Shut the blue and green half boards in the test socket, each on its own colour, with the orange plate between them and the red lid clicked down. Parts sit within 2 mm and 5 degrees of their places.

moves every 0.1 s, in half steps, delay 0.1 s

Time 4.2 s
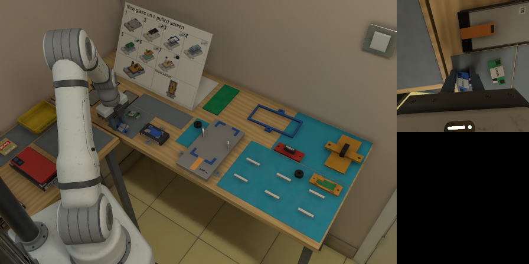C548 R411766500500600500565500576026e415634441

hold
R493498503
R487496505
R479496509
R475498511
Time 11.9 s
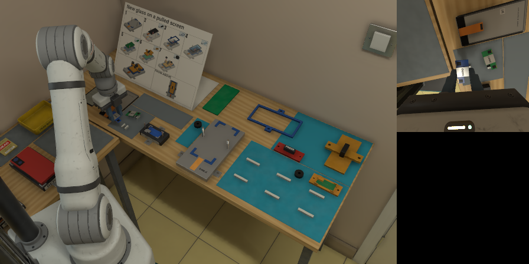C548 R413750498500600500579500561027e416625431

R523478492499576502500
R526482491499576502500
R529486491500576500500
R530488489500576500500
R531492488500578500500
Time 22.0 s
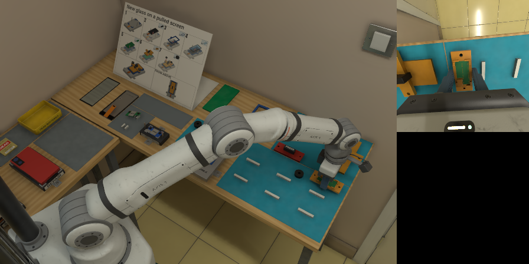C548 R586757426500600500441500419039e503659399

R430428529499462502500
R412454538499444502500
R400478544500434500500
R397492545500430500500
R395498543499428502500
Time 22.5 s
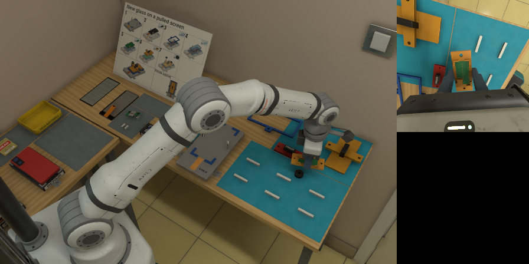C548 R564743436500600500483501402039e487639402

R397500545499428502500
R397500545500428500500
R397500545500428500500
R397500545500430500500
R395500543499430502500
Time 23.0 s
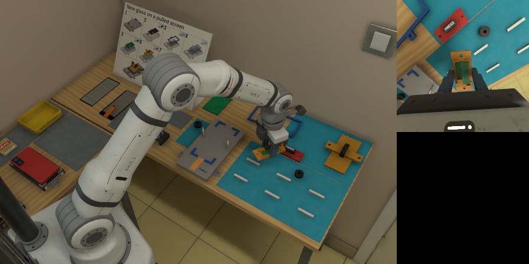C548 R536743448500600500549500413039e472628407

R395500543499428502500
R397500545500428500500
R397498545500428500500
R397498545500428500500
R397500545499428502500
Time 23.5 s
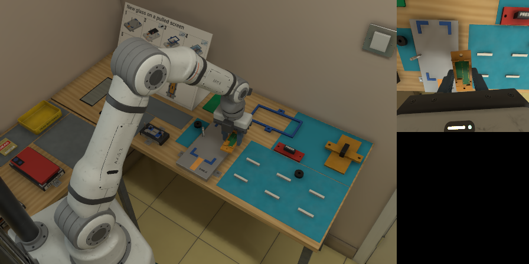C548 R511743458501600500590499456039e460622410

R397500545499428502500
R395500543500428500500
R395498543502428501500
R396498546502430501500
R397500545500430500500
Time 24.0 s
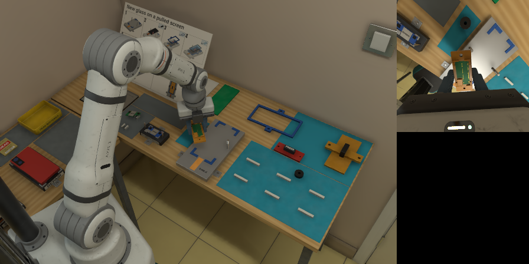C548 R480743472500600500596500529039e444618415

R397502545500430500500
R397504545499432502500
R400514544499446502500
R408526540502464501500
R436538528502480501500
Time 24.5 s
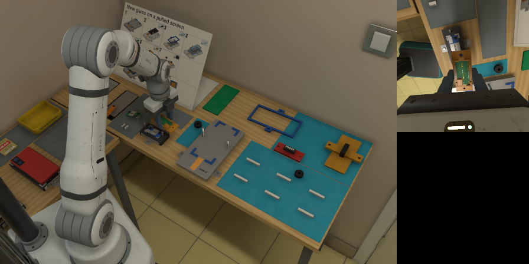C548 R455745482500600499566500575039e435619420

R467540516
R488528506
hold
hold
hold
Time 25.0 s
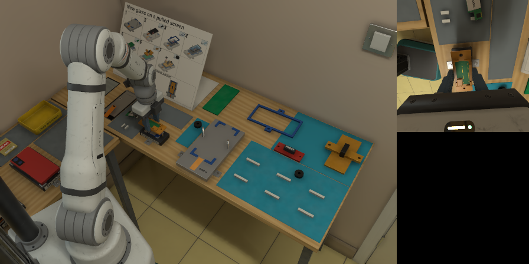C548 R446752486500600500559500581039e432623426

R503502500
R503504500
R502508501
R500510500
R500512500
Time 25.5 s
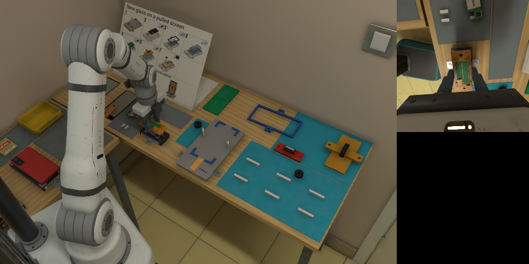C548 R446754486500600500559500580039e432623428

R500514500
R500518500
R500520500
R500516500
R500510500
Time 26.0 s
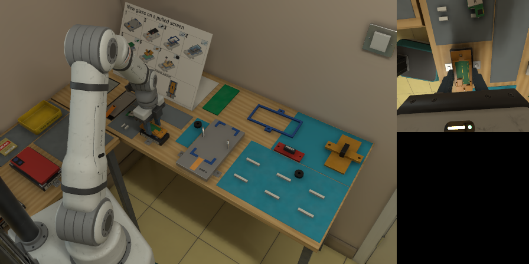C548 R446758486500600500559500580039e433626430

R500506500
R500506500
hold
hold
R500500500500500500510
